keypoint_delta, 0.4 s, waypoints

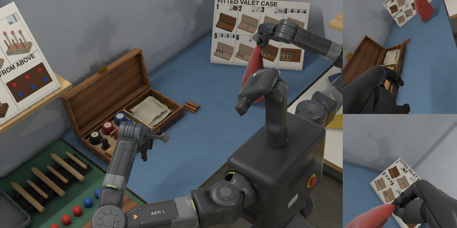R 300 1214 1645, -8 96 26, -23 -27 93, 0, tips 16 42 124, 28 49 125, 6 44 124, -10 43 56, -22 42 51. L -149 1313 1186, -1 100 -1, -14 -1 -99, 40, tips 15 -19 124, 24 -74 125, 6 -74 125, -10 -40 66, -21 -39 60. Base. Camera 1496, -3 69 72, 100 5 0

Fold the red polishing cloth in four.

R457458478482496509472493504t503529486i491486494m498490493r500500500l501500500 L500500500499500496500500505t500500500i501500500m500500500r500500500l500500500 B500500500
